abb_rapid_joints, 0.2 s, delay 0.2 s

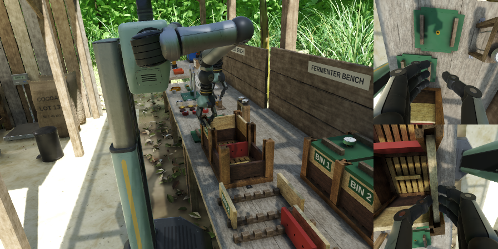R joints 97 -12 -115 111 -62 0 24, 283 92 182, -6 -1 -100, -99 -11 6, 7, tips 0 -14 144, 23 12 146, 0 11 146, -23 11 146. L joints 111 77 -127 115 -73 -4 -48, 405 433 218, 0 1 -100, 99 10 0, 24, tips 0 22 145, 23 -20 147, 0 -20 147, -23 -20 147. Torso joints 842. Base. Camera 152 -1165 690, 2 93 -38, 99 -6 -8
T_ROB_R: MoveAbsJ [96.9,-12.2,-115.1,110.6,-61.6,0.4,24.0], vmax, fine, tool0;
T_ROB_R: g_MoveTo 7.5;
T_ROB_R: Set_thumb [0.0,-14.2,144.5];
T_ROB_R: Set_index [23.0,11.5,146.3];
T_ROB_R: Set_middle [0.0,10.9,146.4];
T_ROB_R: Set_ring [-23.0,10.7,146.2];
T_ROB_L: MoveAbsJ [111.0,77.3,-127.2,115.5,-73.0,-3.6,-47.8], vmax, fine, tool0;
T_ROB_L: g_MoveTo 24.0;
T_ROB_L: Set_thumb [0.0,21.8,144.9];
T_ROB_L: Set_index [23.0,-19.8,146.7];
T_ROB_L: Set_middle [0.0,-19.8,146.7];
T_ROB_L: Set_ring [-23.0,-19.9,146.8];
Set_torso [841.6];
Set_base [0.0,0.0,0.0];

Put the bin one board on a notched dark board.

T_ROB_R: MoveAbsJ [96.2,-12.5,-115.8,109.9,-61.3,-0.1,23.6], vmax, fine, tool0;
T_ROB_R: g_MoveTo 0.0;
T_ROB_R: Set_thumb [0.0,-7.2,141.5];
T_ROB_R: Set_index [23.0,7.0,144.7];
T_ROB_R: Set_middle [0.0,5.4,144.4];
T_ROB_R: Set_ring [-23.0,5.2,144.2];
T_ROB_L: MoveAbsJ [111.0,77.2,-127.2,115.4,-73.0,-3.5,-47.8], vmax, fine, tool0;
T_ROB_L: g_MoveTo 23.5;
T_ROB_L: Set_thumb [0.0,21.7,144.9];
T_ROB_L: Set_index [23.0,-20.6,146.8];
T_ROB_L: Set_middle [0.0,-20.6,146.8];
T_ROB_L: Set_ring [-23.0,-20.6,146.8];
Set_base [0.1,0.0,0.0];
